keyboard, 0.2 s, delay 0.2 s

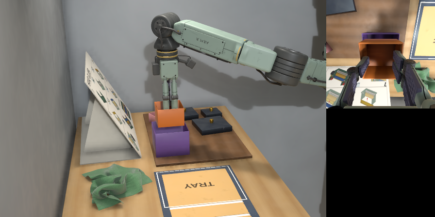R 1 456 1291, 0 100 0, 13 0 -99, 53. Base. Camera 620, -1 34 94, 100 4 0

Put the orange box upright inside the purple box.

> f31
